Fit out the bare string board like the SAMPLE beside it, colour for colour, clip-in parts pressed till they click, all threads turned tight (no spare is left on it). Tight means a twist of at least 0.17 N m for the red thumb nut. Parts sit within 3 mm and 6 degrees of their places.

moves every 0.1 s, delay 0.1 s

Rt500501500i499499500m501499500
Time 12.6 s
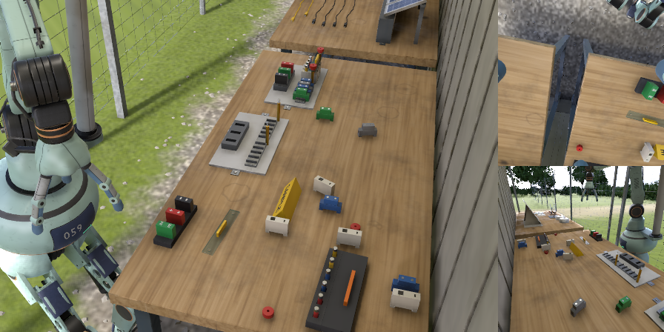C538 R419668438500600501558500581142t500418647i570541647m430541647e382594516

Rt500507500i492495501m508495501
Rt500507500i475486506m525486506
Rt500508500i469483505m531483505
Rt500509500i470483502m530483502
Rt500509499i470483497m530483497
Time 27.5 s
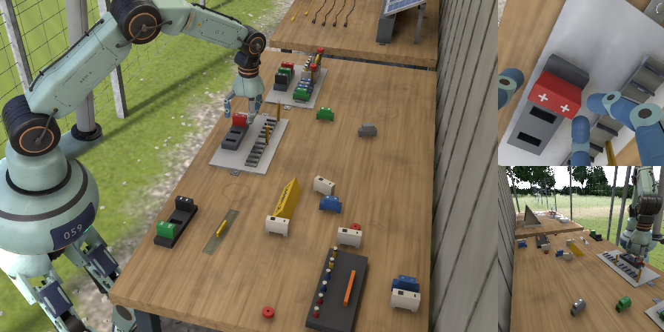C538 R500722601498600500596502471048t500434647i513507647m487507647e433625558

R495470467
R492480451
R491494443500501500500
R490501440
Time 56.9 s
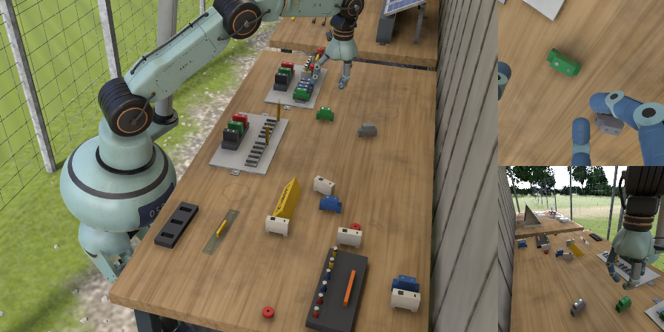C538 R571705620500600500597500478059t500423647i515509646m485509647e494633581

R500516500
R500526499
R500533499
R500528499
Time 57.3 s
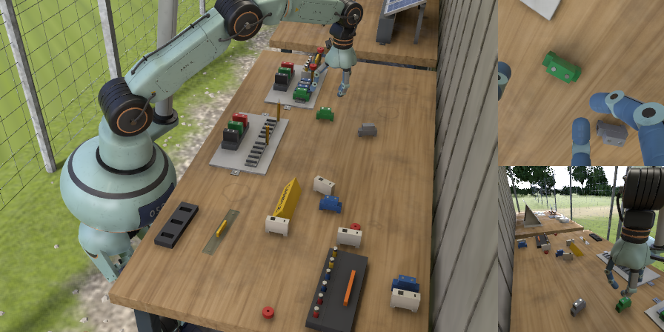C538 R571717620500600500597500478059t500423647i515509646m485509647e495635581

R500517500
R499508500
hold
hold
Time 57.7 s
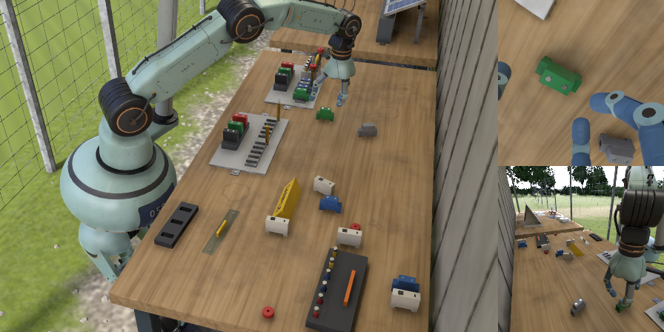C538 R571720620500600500597500478059t500423647i515509646m485509647e496636581

hold
R500507500t500499500
R501515500
R501523499
R501527499
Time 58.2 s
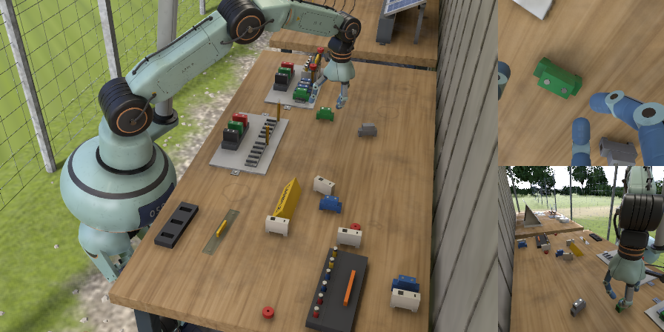C538 R571724620500600500597500478060t500422647i515509646m485509647e497638582

R501523499
R500516500
R500508500
hold
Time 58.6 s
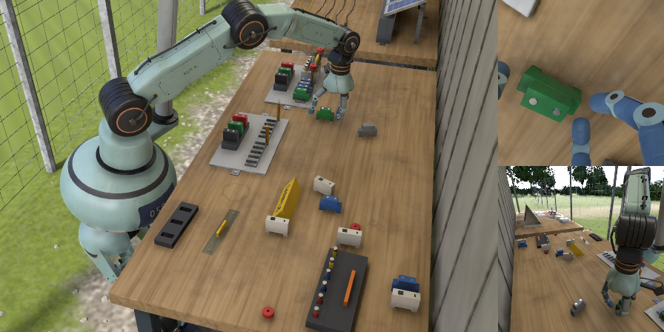C538 R571733620500600500597500478060t500422647i515509646m485509647e498641582

hold
hold
Rt500516500i496497500m505497500
hold
Rt500514499
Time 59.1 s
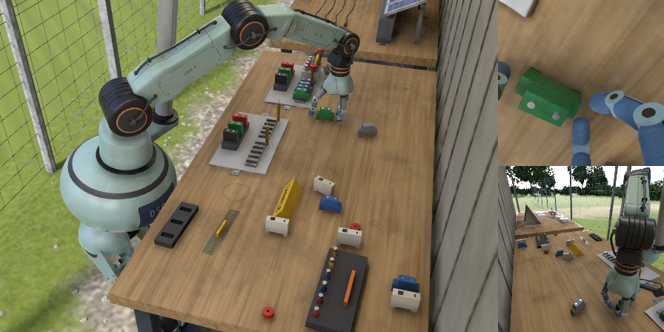C538 R571733620500600500597500478051t500430647i514508647m487508647e498641582

Rt500510499i496498500m505497499
Rt500505500i499500500m501499500
Rt500513500i490494494m511493494
Rt500521499i480487486m520487485
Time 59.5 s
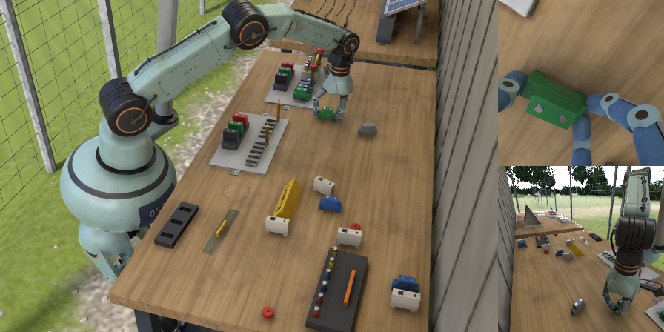C538 R571733620500600500597500478043t500439646i512508647m489507647e498641582

Rt500528498i474484480m526483479
Rt500528497i480485483m520484482
Ri482485485m519484483
hold
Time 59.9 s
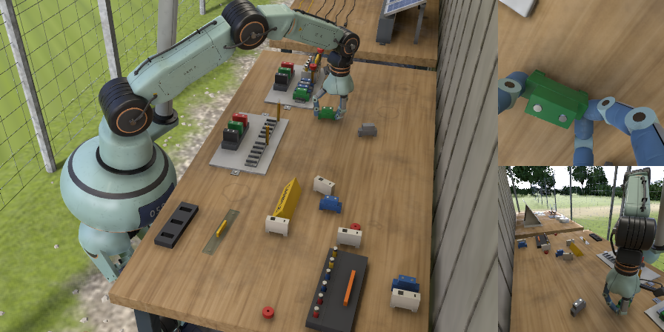C538 R571733620500600500597500478035t500441646i506506644m495507645e498641582

R500498500m519483484
R500496499
R499492494
R498489486501501500500
R497487470i483484486m518482484
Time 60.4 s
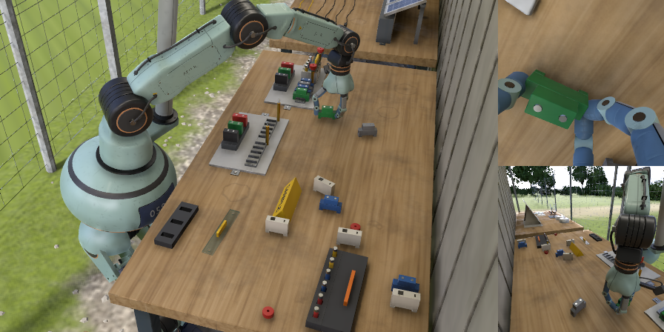C538 R571731618500600500597500478035t500441646i506506644m494507645e497638580

R495487455500502501500
R488487447
R479489447499502501500
R469491452499503501500
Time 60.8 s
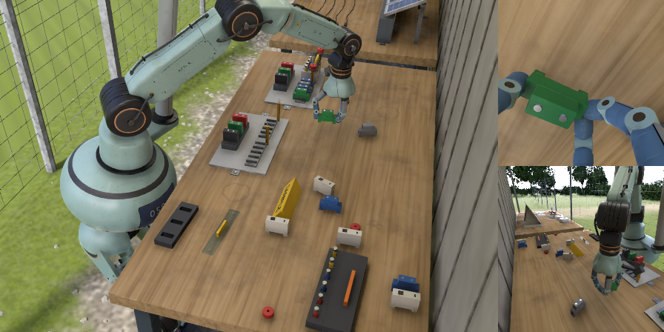C538 R566725599500600501597501475035t500440646i506506644m494506645e491625567

R461493457500503501500
R455493461500503501500i484484486m517481484
R452494464499503501500
R450494468499503502500
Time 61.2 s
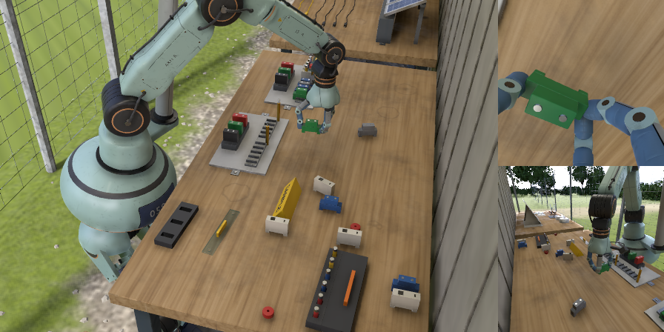C538 R549722580499600501596501471035t500440646i506506644m494506645e477611557

R449495470499503502500
R449495470499503501500i485484487m516481485
R449495471500503501500
R454496473
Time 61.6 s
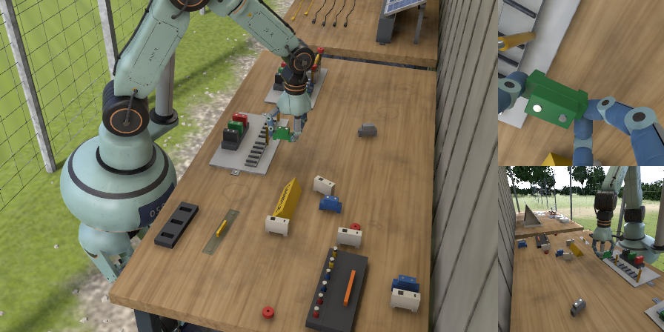C538 R526720567499600500594501467035t500440646i506506644m494506645e460600549

R461496477499501502500
R472497484
R483498491i486484487
R493499496
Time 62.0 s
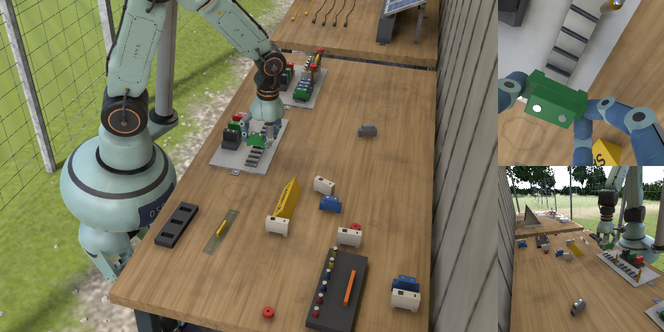C538 R510719559497600500594502465035t500440646i506506644m494506645e449596546

R499500499500500500500
Ri487484488m515481485
hold
R500501500
R500506500
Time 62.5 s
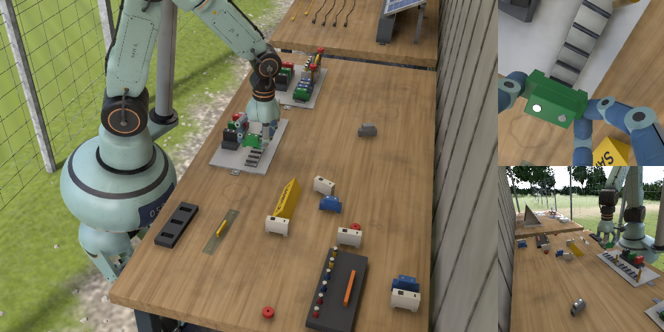C538 R509719558497600500594502465035t500440646i506506644m494506645e449596546

R501511499499500500500
R501513499i488484489m514480486
R500512500
R500507500
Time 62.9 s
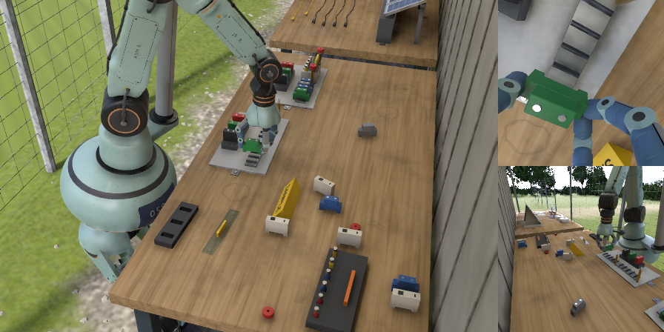C538 R510724558497600499594502465035t500440646i506505644m494505645e453598547

R500502500
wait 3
Rt500528497i489484489m513480486
hold
hold
R500501500t500544491i479479480m522476476
R500503500t500547489i477478477m524475473
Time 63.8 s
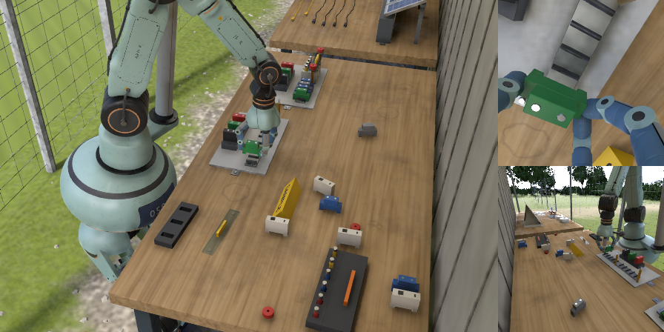C538 R510725558497600499594502465035t500440646i506505644m494505645e453598547

R500506500t500544491m525475473
R500507500t500541492
R500507500t500541492
R500507500m524475473
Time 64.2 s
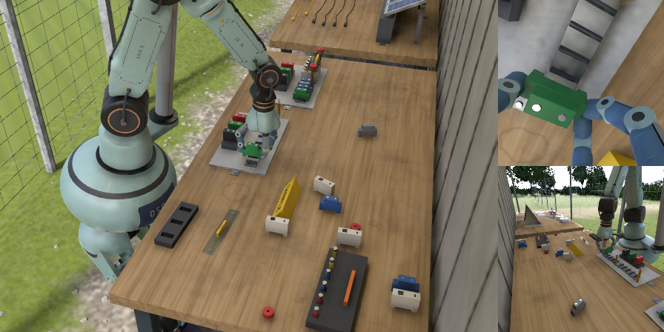C538 R510728558497600499594502465034t500440646i506505644m495505644e455599547

R500506500
R500505500
R500506500
R500506500i478477477m523474473
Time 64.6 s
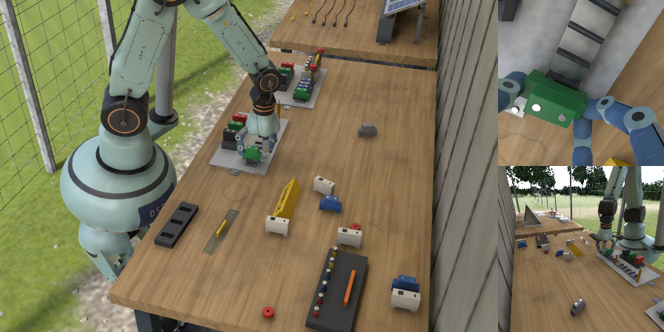C538 R510730558497600499594502465034t500440646i506505644m495505644e458600547

R500507500
R500509500
R500511500i479478478m523474474
R500514500t500543493i470481470m531481468
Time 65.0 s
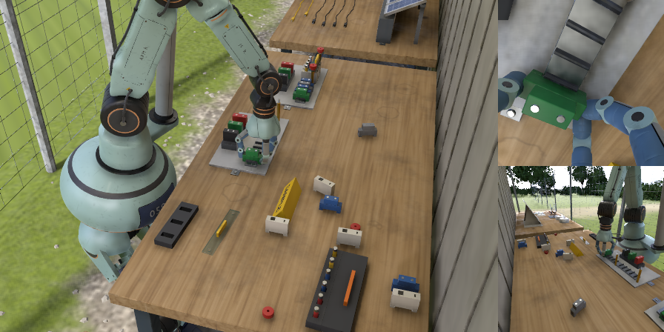C538 R510732558497600499594503465034t500439645i505504643m495504644e460600547

R499515501
R499516501
hold
R500514501
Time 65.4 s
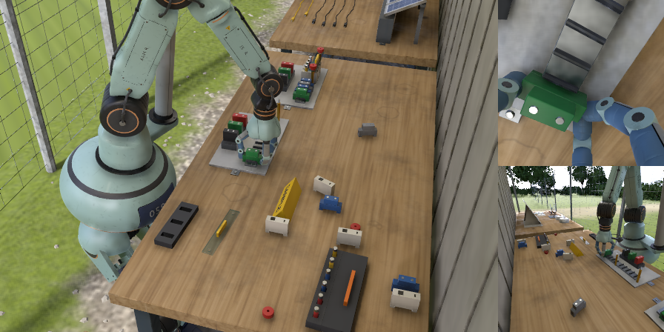C538 R510732558496600500594504465034t500439645i504505643m495505643e461601547

R499510501m531481470
R499506501
R500503501i471481471
R500500501
hold
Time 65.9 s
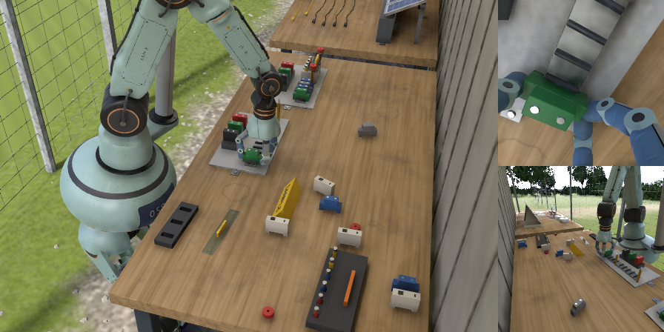C538 R509732558496600499594503465034t500441645i504506643m495506644e460600547

Rm531479469
hold
hold
Rt500494501i505499501m498498499
Rt500485499i510502504m490503503
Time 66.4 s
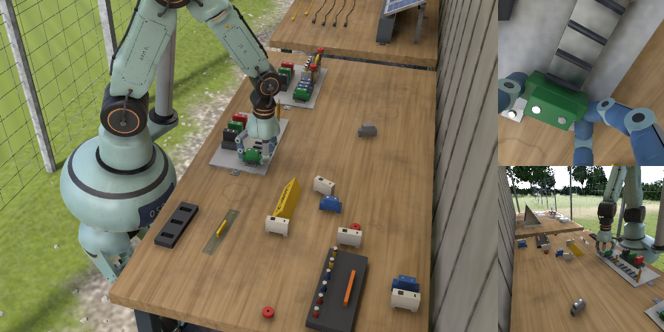C538 R510732558497600499594503465037t500438646i506506644m494506644e459600547

Rt500482497i510503503
Rt500481496i510503503m487504504
Rt500490499m494502501
Rt500498502i502501500m499500500
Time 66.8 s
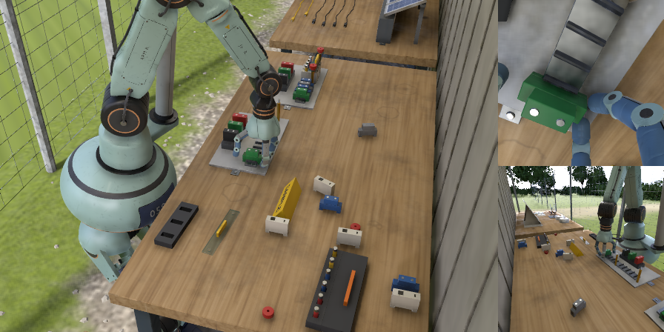C538 R510732558497600499594502465064t500418643i516509647m482509647e459600547

Rt500503503i499500500
Rt500504503m502499500
hold
Rt500502501m501500500
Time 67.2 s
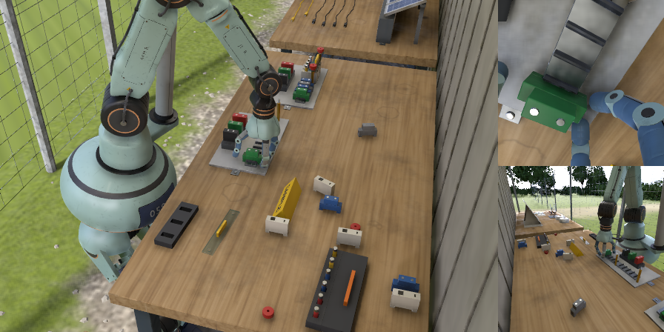C538 R510732558497600499594502465059t500422647i515509647m484509647e459600547

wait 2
R501498499
R502495499
R501489500
R501481499
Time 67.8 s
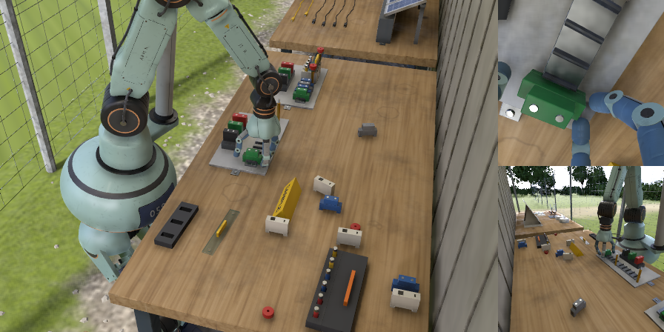C538 R510730558497600499594502465059t500423647i515509647m485509647e458600547

R505468494
R513461487
R527473476500499500500
R539490465500498499500
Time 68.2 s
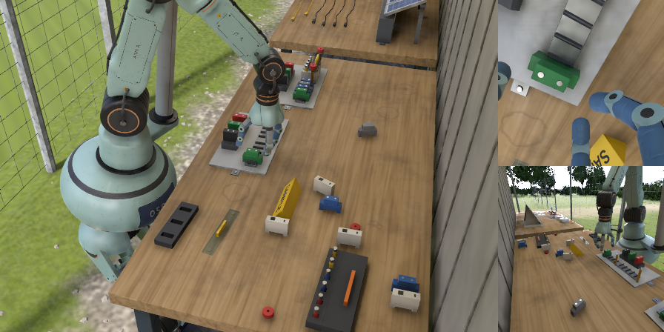C538 R514717554498600499594502465059t500423647i515509647m485509647e452597545

R545501459
R545504459500498499500
R544505459
R544505459499498499500
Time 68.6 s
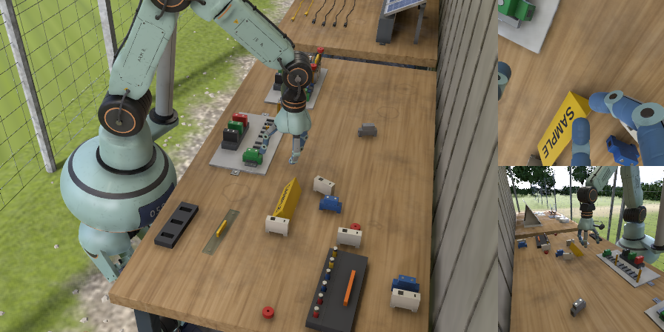C538 R535717534498600500595502468059t500423647i515509647m485509647e465604541

R545505459499497499500
R544505460500498499500
R541505463500499499500
R534504468499499499500
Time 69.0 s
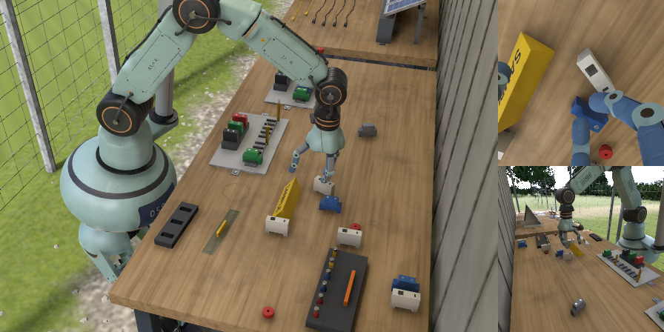C538 R552718518499600501596501471059t500423647i515509647m485509647e479615534

R525503477499499499500
R515502487
R507501495
hold
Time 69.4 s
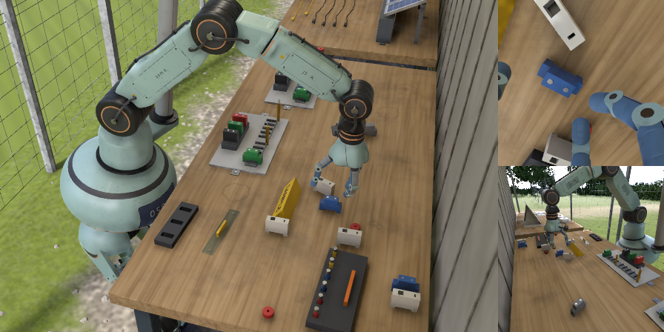C538 R561719509499600500596501472059t500423647i515509647m485509647e485621531

hold
hold
R500508499t500499500
R499517499
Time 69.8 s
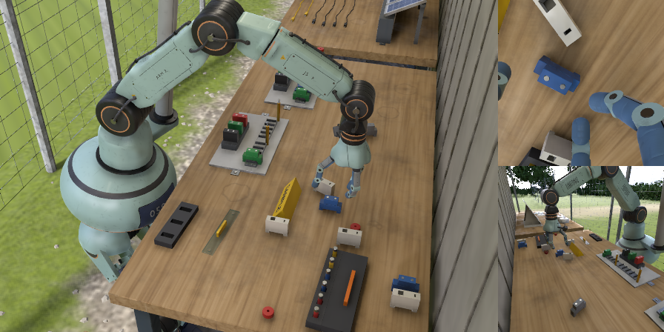C538 R561720509500600500596500472059t500423647i515509647m485509647e485621530

R499524499t500499500
R500526499500501499500
R500524499
R499517500
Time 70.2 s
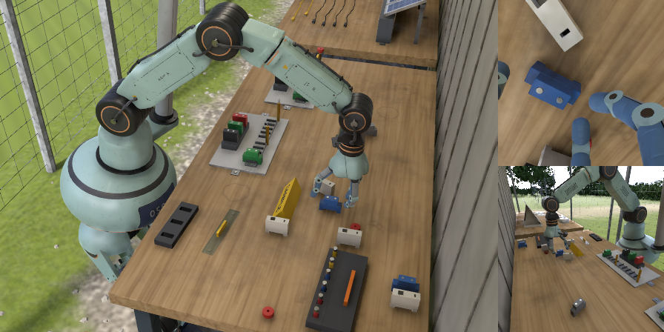C538 R561730509500600500596500471060t500421647i515509647m485509647e488625529

R500508500
R500502500
R500500500
hold
Rt500511501i495497500m505497500
